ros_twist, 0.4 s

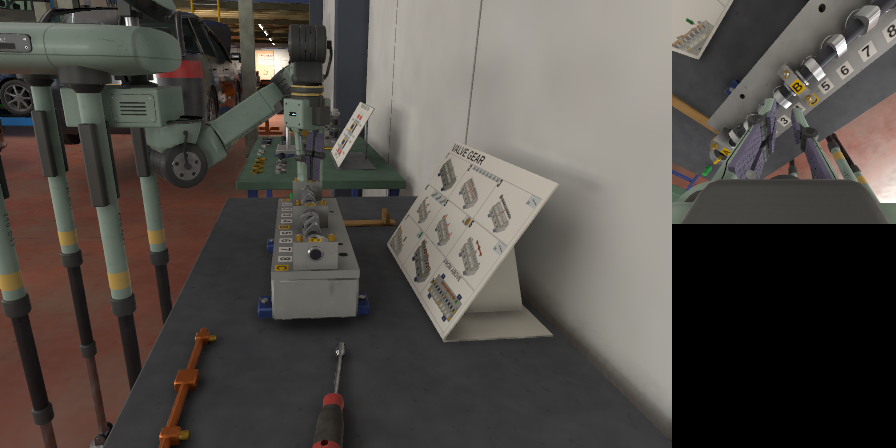R 538 -199 217, 0 1 -100, -69 -73 -1, 19. Base. Camera 525 -1101 418, 8 94 -33, 100 -8 2

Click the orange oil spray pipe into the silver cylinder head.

twist: {linear: {x: -0.003, y: -0.021, z: -0.018}, angular: {x: -0.01, y: -0.01, z: 0.00}}
gripper: {position: 0.019}
cmd_vel: {linear: {x: 0.000, y: 0.000}, angular: {z: 0.000}}
